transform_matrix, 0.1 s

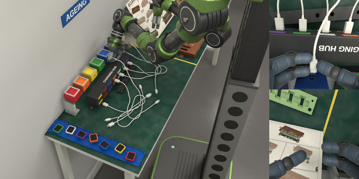R 357 -386 157, 8 1 -100, -15 99 0, 22, tips 0 -20 130, 12 19 131, -12 19 130. L 508 -104 101, 7 1 -100, 21 98 3, 7, tips 0 12 129, 12 -11 130, -12 -13 130. Base. Camera 36 1174 1292, 19 -67 -72, -96 -27 0
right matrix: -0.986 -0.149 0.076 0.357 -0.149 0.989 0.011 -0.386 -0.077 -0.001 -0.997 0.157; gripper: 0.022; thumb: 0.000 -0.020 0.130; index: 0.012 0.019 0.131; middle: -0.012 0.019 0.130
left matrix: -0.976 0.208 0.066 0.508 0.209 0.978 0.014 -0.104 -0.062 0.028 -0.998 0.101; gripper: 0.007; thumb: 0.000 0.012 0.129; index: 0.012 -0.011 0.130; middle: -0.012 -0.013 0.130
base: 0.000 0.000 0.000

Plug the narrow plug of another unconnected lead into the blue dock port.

right matrix: -0.986 -0.149 0.076 0.357 -0.149 0.989 0.009 -0.386 -0.077 -0.002 -0.997 0.157; thumb: 0.000 -0.021 0.129; index: 0.012 0.020 0.131
left matrix: -0.975 0.213 0.063 0.510 0.214 0.977 0.009 -0.105 -0.059 0.022 -0.998 0.101; gripper: 0.000; thumb: 0.000 0.008 0.127; index: 0.012 -0.008 0.128; middle: -0.012 -0.010 0.129
